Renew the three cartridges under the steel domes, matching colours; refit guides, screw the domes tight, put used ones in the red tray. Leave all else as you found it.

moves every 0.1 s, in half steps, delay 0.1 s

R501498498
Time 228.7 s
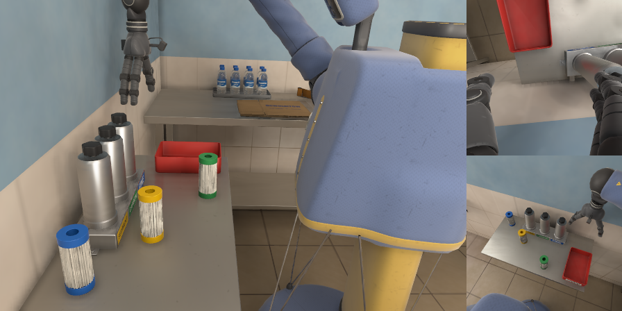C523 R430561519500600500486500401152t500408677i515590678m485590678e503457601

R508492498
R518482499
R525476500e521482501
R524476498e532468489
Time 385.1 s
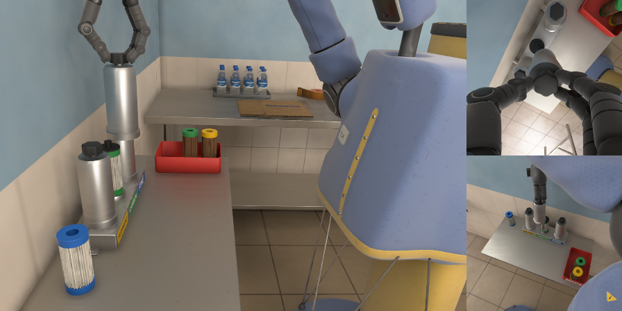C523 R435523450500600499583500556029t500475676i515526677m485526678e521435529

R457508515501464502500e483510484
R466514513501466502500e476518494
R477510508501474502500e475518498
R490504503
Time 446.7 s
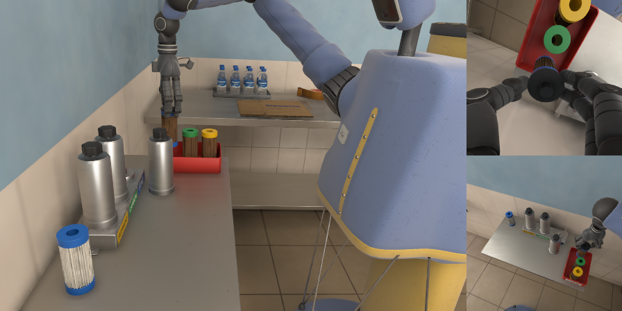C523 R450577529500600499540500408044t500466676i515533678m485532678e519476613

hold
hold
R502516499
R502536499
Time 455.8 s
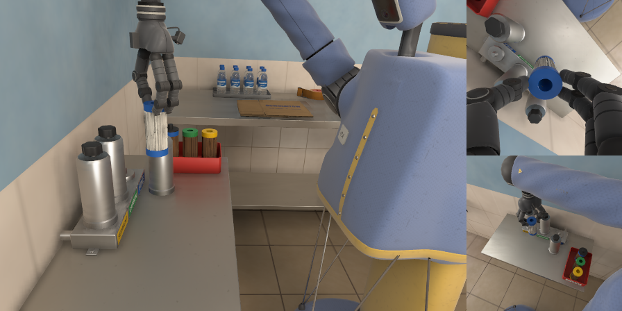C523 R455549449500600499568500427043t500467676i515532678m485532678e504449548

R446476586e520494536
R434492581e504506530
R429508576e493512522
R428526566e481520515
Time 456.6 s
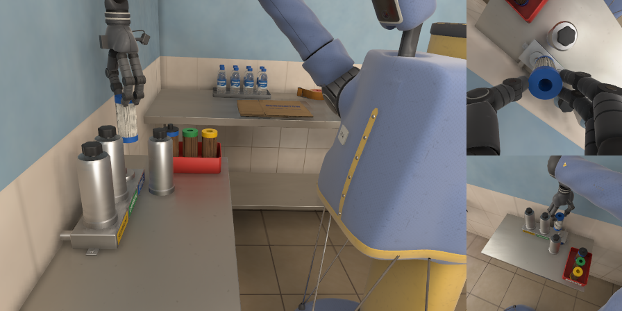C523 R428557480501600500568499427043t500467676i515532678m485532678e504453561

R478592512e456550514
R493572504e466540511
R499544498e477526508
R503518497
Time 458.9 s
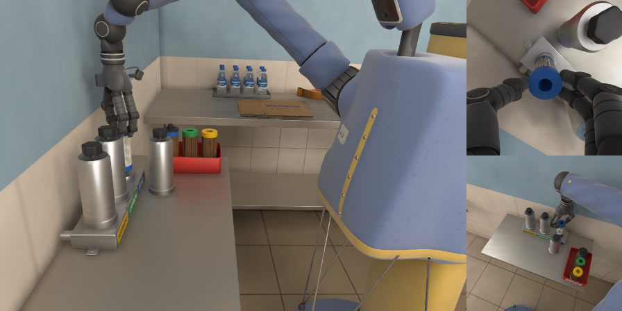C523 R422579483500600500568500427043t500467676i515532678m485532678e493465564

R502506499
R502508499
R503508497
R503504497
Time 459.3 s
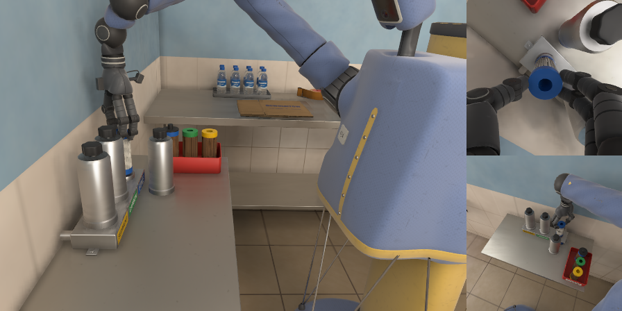C523 R423582483500600500568500427043t500467676i515532678m485532678e492467565

hold
R502498499
hold
Rt500512497i500490498m500490498
R504500499500502500500t500505499i500496499m500496499
R504500499500506500500t500499500i500501500m500501500
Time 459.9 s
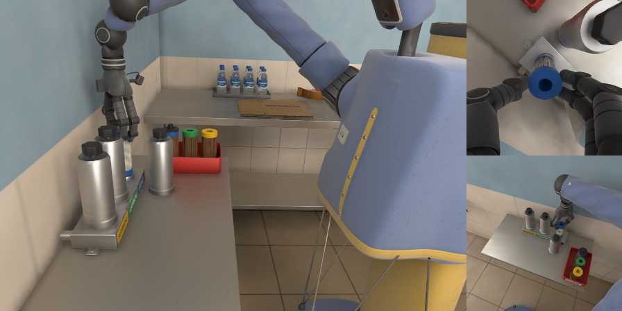C523 R423582483500600500568500427043t500467676i515532678m485532678e492467565

R501498498500506500500t500498500i500502500m500502500
R501498498t500497500i500503500m500503500
R501482498t500496500i500504500m500504500
R504460499t500502500i500501500m500501500e513482493
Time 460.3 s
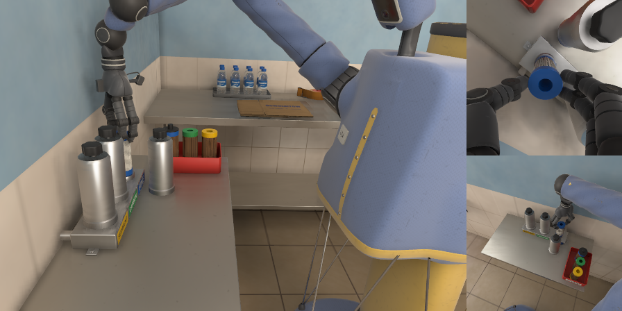C523 R423582483500600500566500424048t500464676i515535678m485534678e492468565

R512450513t500511500
R523456531m500500501
R533476555t500504500i500499500m500499500
R544492575502498499500t500503499i500492499m500492499
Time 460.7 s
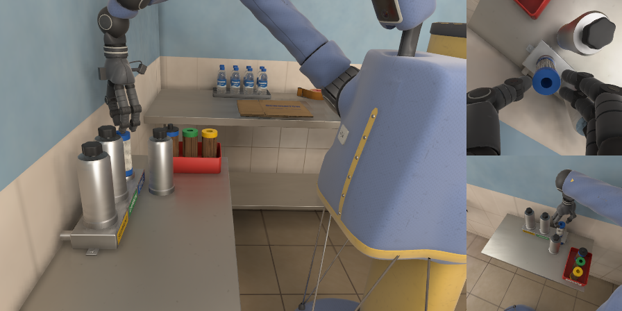C523 R425574486500600500566500424042t500471676i515536678m485536678e497463568

R551502584t500503500i500494500m500494500e541504578
R551508584500498500500i500488500m500488500e544508580
R550512582t500503500i500498500m500498500e542514580
R550514582501498498500t500500501i500499500m500499500e539518579
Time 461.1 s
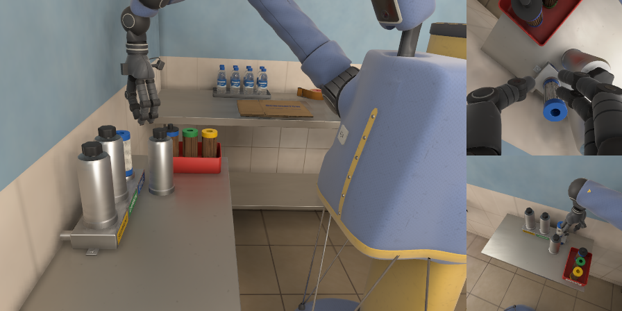C523 R435575504499600500567500425032t500475676i515529678m485529678e507464585

R550516582501498498500t500500501i500499500m500499500e541522576
R550518582502498499500t500505499i500494499m500494499e543524578
R545516571502498499500t500501500i500495500m500495500e538524567
R535510553t500503499i500499500m500499500e529520548
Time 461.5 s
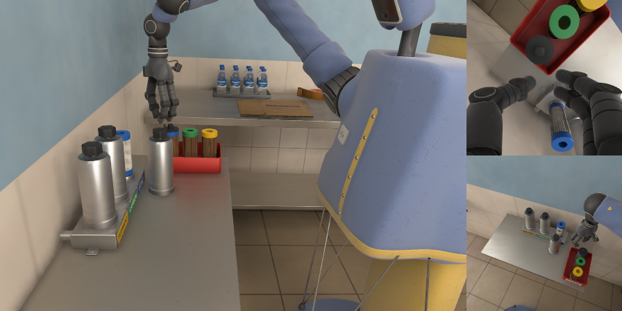C523 R445579522500600500568500426027t500476677i515526678m485526678e517468603

R520506528t500498501i500499501m500499501e515512527
Rm500499500
Rm500499500
Rt500499500i500499500
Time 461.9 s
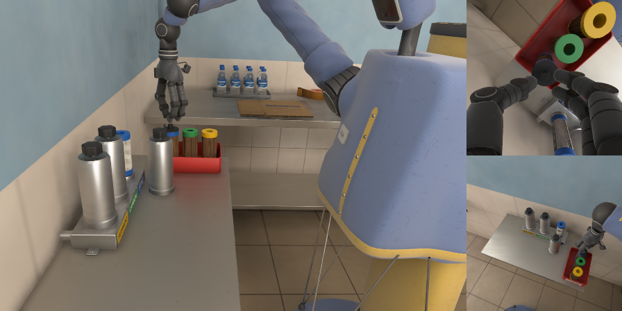C523 R450581530500600500568500427024t500477677i515523678m485523678e521470610

hold
R502496501
R502504501
R501520502
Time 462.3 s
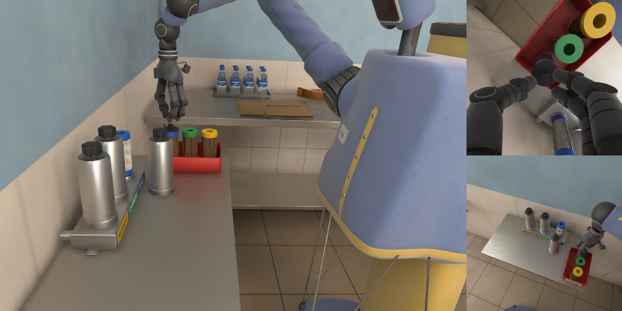C523 R450581530500600500568500427024t500476677i515523678m485523678e521470610

R501532502
R500528500
R502516499t500505500i500494500m500495500
R503506497
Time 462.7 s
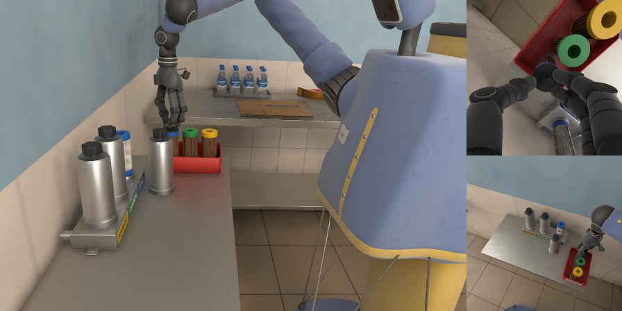C523 R450587531500600500568500427024t500476677i515523678m485523678e519473611

Rt500505500i500494500m500495500
Rt500505500i500494500m500495500
Rt500505500i500494500m500495500
Rt500505500i500494500m500495500
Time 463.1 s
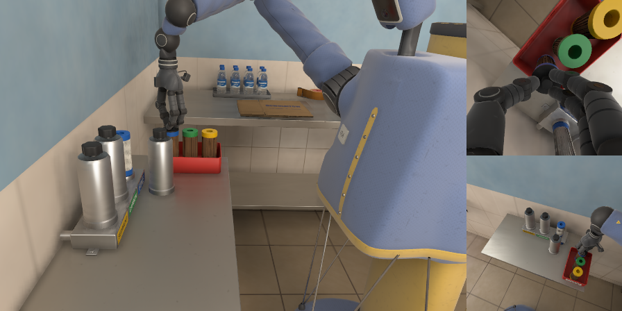C523 R450588530500600500568500427012t500482677i515516678m485517678e518474611

Rt500505500i500494500m500495500
Rt500502499i500498499m500499499
Rt500505497i500496497m500497498
Rt500507496i500494496m500495497
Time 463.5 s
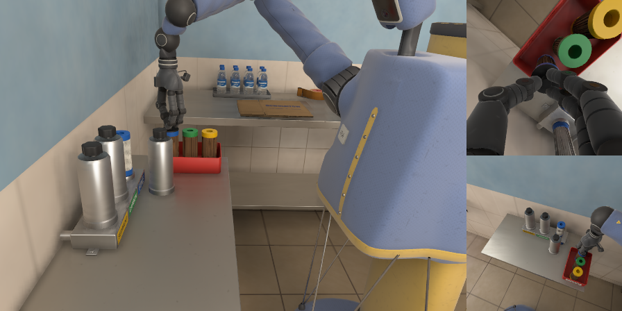C523 R450588530500600500568500427006t500485677i515513679m485514678e519474611

Rt500508497m500494498
R502488499i500494498
R501466498e512488499
R496448486e511476485
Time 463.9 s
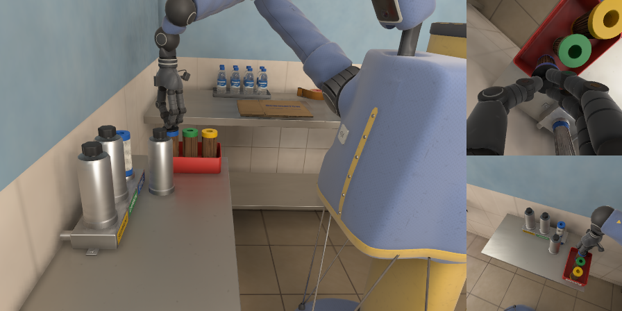C523 R450586531500600500568500427004t500486676i515512678m485514678e519473611

R484440461e494470462
R467444436e474468441
R455456417e458470424
R452466409e452476418
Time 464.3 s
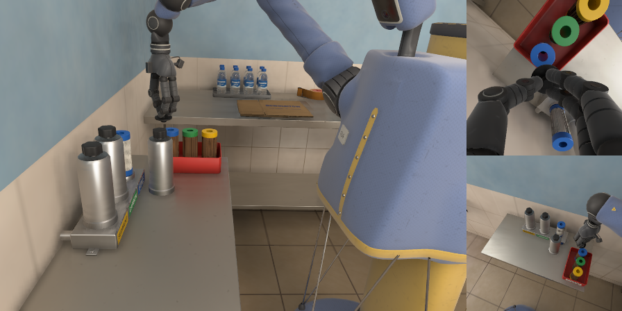C523 R443574518500600500568500427004t500486676i515512678m485514678e515465598

R451472407e451482416
R449476406e451488416
R450480403e451492414
R451486407e453498415
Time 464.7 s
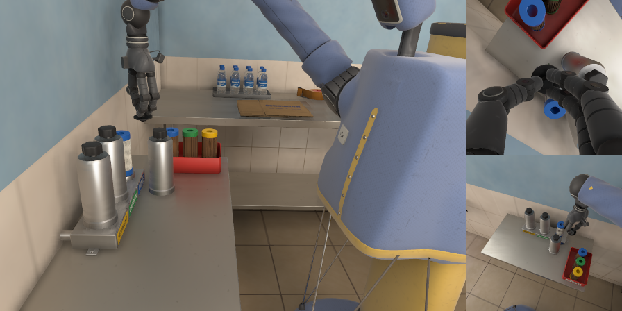C523 R432569501501600501568500427004t500486676i515512678m485514678e507461583

R454496413e455504421
R463504429e461510438
R479514460e473514470
R495516487
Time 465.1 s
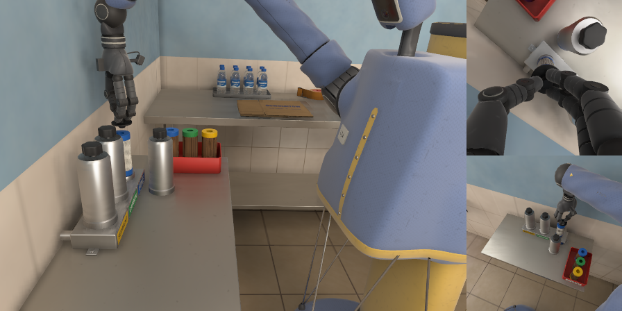C523 R423569484501600501568500427004t500486676i515512678m485514678e498460564

R501508498
hold
hold
hold
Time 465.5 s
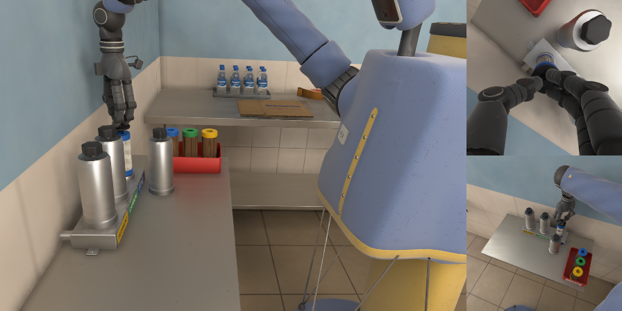C523 R423571483500600500568500427004t500486676i515512678m485514678e496462563

R502498499
R502500499
R502502499498498501500
R502506499
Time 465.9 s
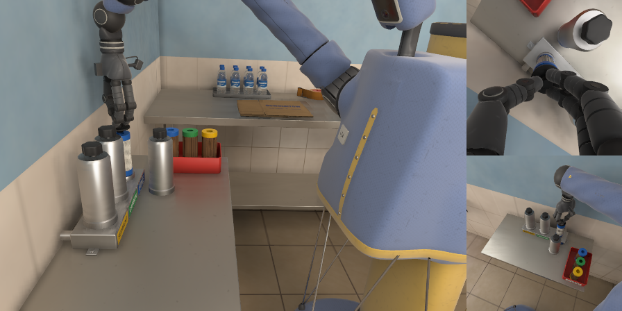C523 R422572483500600500568500427004t500486676i515512678m485514678e496462564

R502508499500500500500
R503508497
R503508497
R502508499
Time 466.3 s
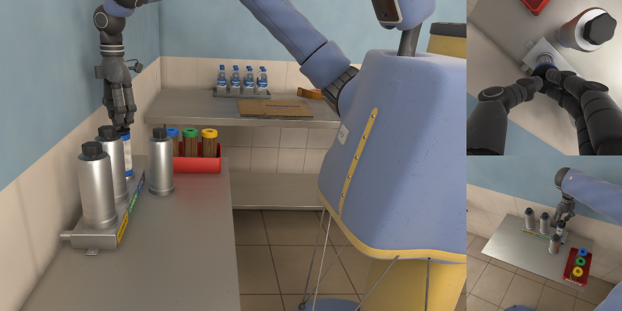C523 R422574483500600500569500427004t500486676i515512678m485514678e495463564

R502508499
R501506498
hold
R504496499
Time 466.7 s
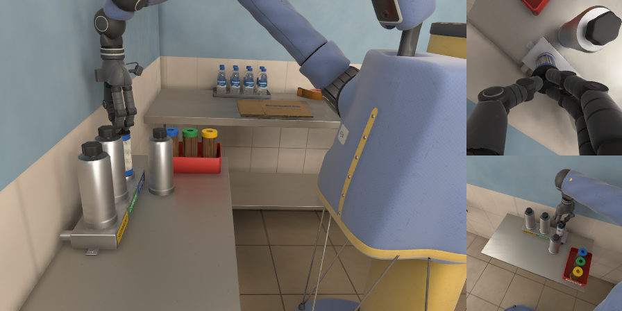C523 R422576483500600500568500427004t500486676i515512678m485514678e495464565

hold
R501498498
R501498498
hold
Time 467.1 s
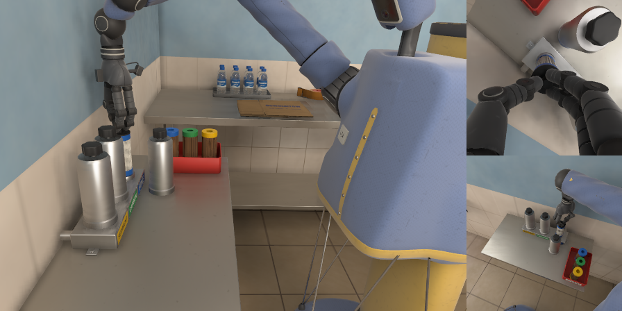C523 R422576483500600500568500427004t500486676i515512678m485514678e495464565

hold
Rt500504498i500497499m500496498
R501496498t500501500i500499500m500499500
Rt500499500i500501500m500501500
Rt500498500i500503500m500503500
R504496499t500497500i500504500m500504500
Rt500494500i500507500m500506500
Rt500491500i500511500m500510500
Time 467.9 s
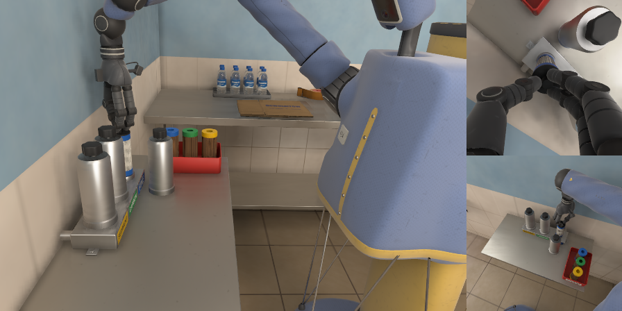C523 R422576483500600500568500427009t500484677i515514678m485517678e495464565

Rm500508500
Ri500505500m500503500
Ri500501500
R501494498
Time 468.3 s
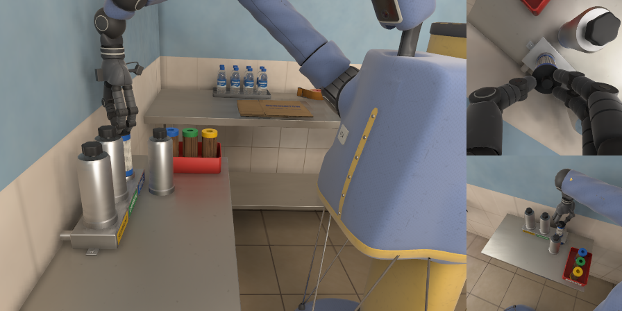C523 R422575483500600500568500427027t500475677i515524678m485525678e495464565

R501478498
R506464498
R518462497
R534468497
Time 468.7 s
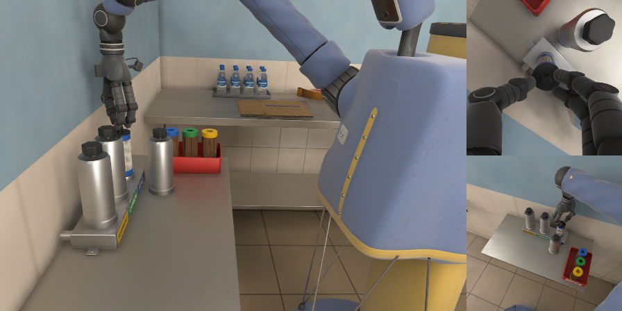C523 R423572483500600500568500427026t500475677i515524678m485524678e496463565

R559480497
R582494497t500496500i500504500m500504500e523492531
R592502497t500487500i500513500m500512500e524494535
R590504495m500512500e519498534
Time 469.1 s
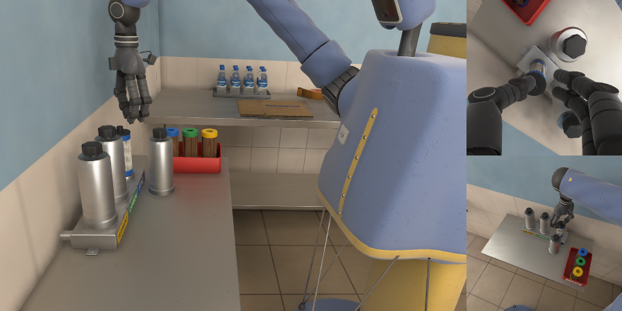C523 R434568483500600500568500427028t500474677i515524678m485525678e501460570

R571508496
R551506497
R528502497
R512498497
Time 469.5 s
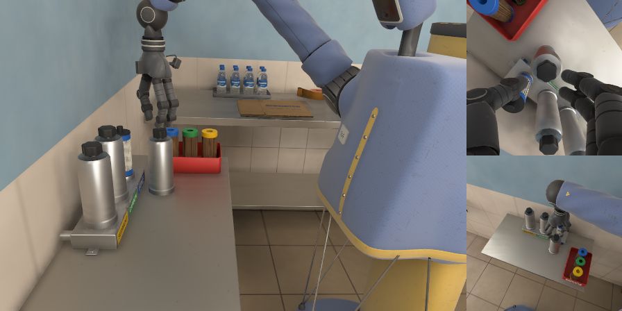C523 R450570483499600500569500427052t500462677i515536678m485536678e505459577

hold
hold
R501508504
R500520508
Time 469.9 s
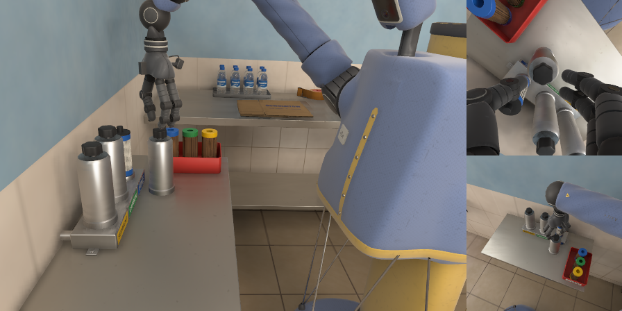C523 R451570483500600500568500427052t500462677i515537678m485536678e505460577

R500530506
R501534502
R502526499e487512499
R503514497t500504500i500496500m500496500
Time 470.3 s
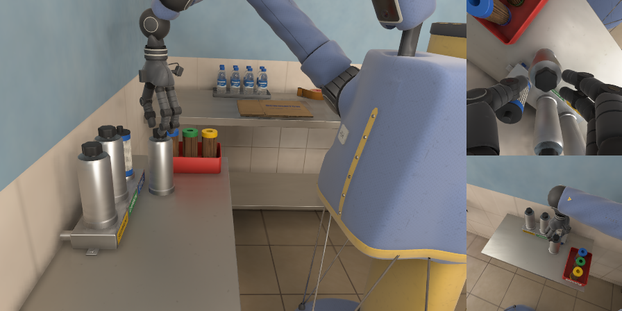C523 R450576484500600500568500427052t500462677i515537678m485536678e502463578

R503504497t500512500i500488500m500488500
Rt500512500i500488500m500488500
R502498499t500508500i500493500m500493500
Rt500505498i500496499m500496499
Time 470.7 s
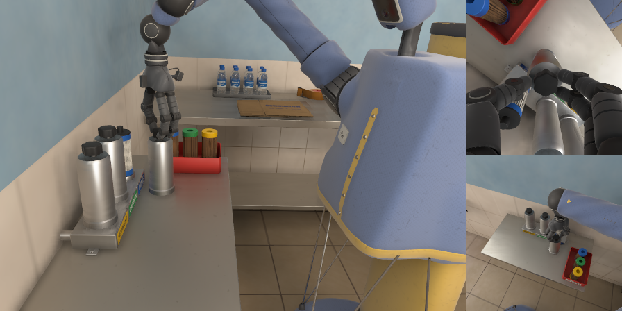C523 R451579484500600500568500427034t500471677i515528678m485528678e502463578

Rt500515494i500489496m500488496
Rt500525489i500481493m500480493
R502494499t500526488i500480492m500479492
R503472497t500527488i500478492m500477492
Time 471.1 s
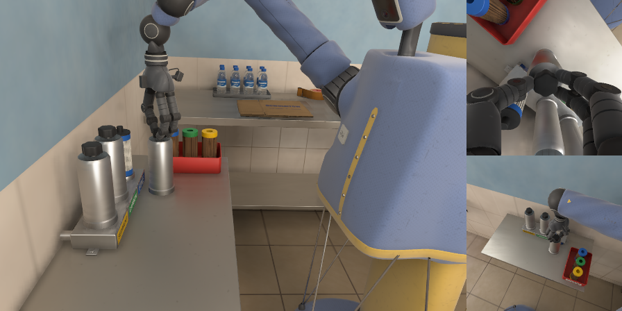C523 R450579484500600500568500427030t500474676i515526677m485527678e502463578

R503448497502496499500t500527489
R503438497502484499500t500526489
R503438497500470500500e527470493
R499440498500464500500e531470492
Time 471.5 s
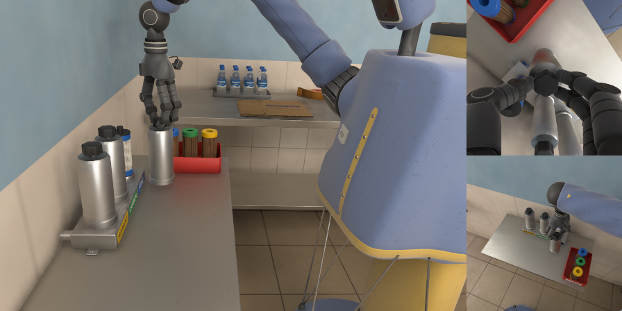C523 R451569484501600500574500433029t500475675i515526677m485527678e505460577

R499442498500462500500e526472489
R499446498500462500500e524474490
R499446496500462500500e526472487
R497446497500462500500
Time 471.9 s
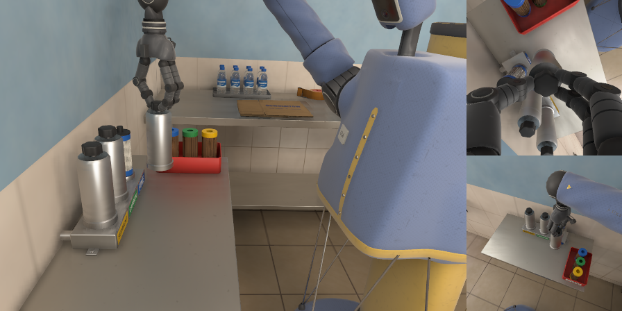C523 R450558484500600500590500457029t500475675i515526677m485527678e512453575

R495444497501464502500
R496444499501464502500
R493446498502462499500
R491446496502462499500e523472471
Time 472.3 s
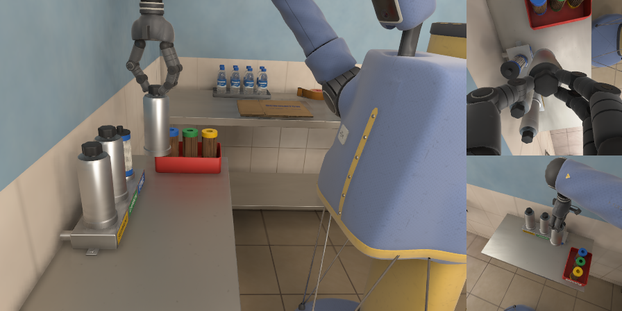C523 R449546484500600500599500484029t500475675i515526677m485527678e517447572

R488448495500464500500e523472471
R487448497500464500500e523474471
R485448498500462500500e521476468
R481450497501462502500e518478464
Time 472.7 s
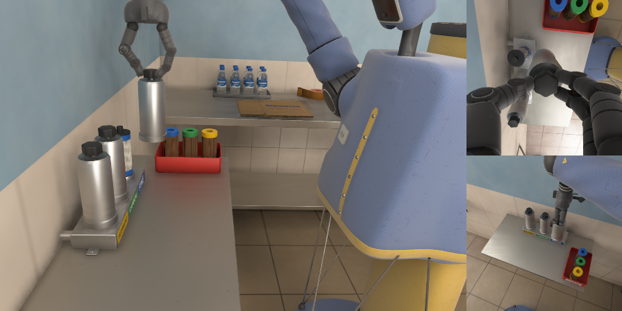C523 R445536484501600500599499513029t500475675i515526677m485527678e523441566

R476452496501462502500e516478459
R472456495500464500500e513480455
R468460496500464500500e504484453
R462468496501462502500e484500463
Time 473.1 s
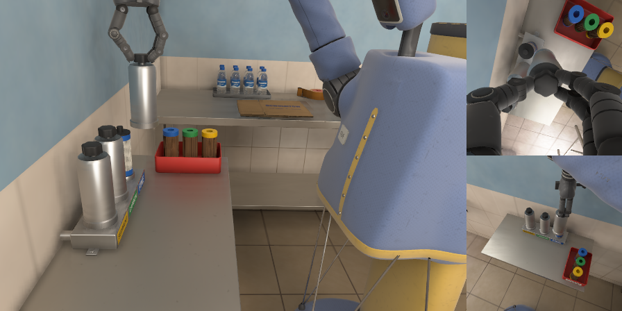C523 R439527483501600500591500540029t500475675i515526677m485527678e527436557

R457478495501462502500e474508465
R455492495500462500500
R455500495500464500500
R461508494501466502500
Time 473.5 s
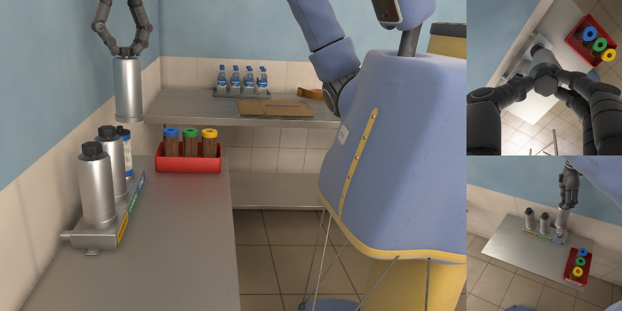C523 R429524483501600500576500565029t500475675i515526677m485527678e524436549

R468514496501468502500e471514483
R483510498501482502500
R496500499501494502500
R504494499
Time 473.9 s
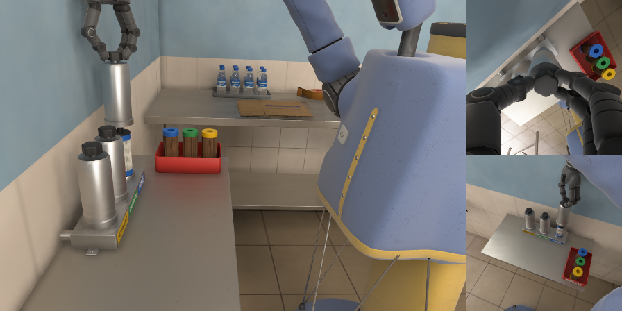C523 R423527483500600500563500578029t500475675i515526677m485527678e520437544

hold
hold
hold
R501508496
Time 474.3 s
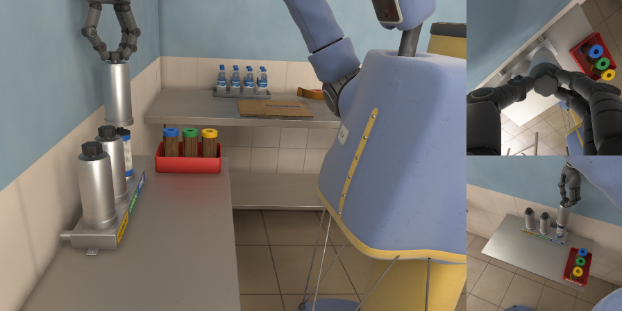C523 R423527482500600500563500578029t500475675i515526677m485527678e520437545

R501518496
R503528497
R503536497
R504556499e451544542
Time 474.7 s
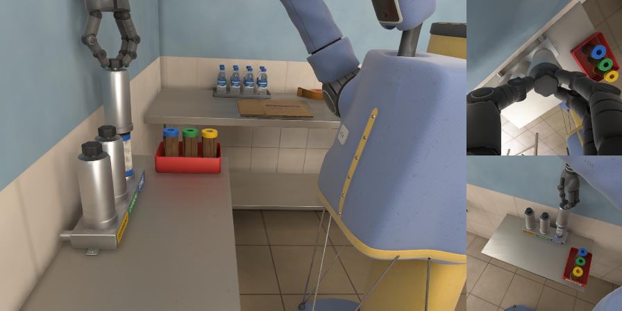C523 R423533482500600500563500578029t500475675i515526677m485527678e518439546

R502574499e440554549
R501584502e450548540
R503580497e460540529
R507580496e461540525
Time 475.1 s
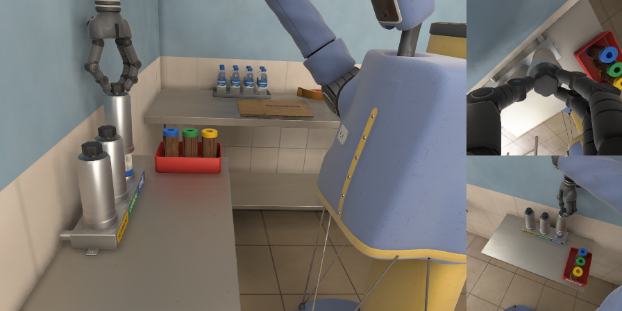C523 R422550482500600500563500578029t500475675i515526677m485526678e508448555

R505576497e456548528
R504556499e458548528
R502532499e468538521
R504512499
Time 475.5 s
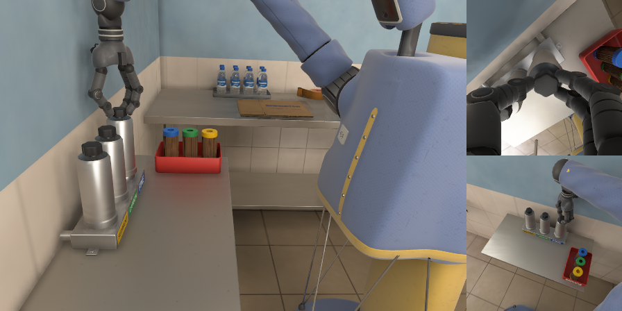C523 R423565482500600500563500578029t500475675i515526677m485527678e500457561

R503504497
R504502499
hold
hold
R504502499500514500500
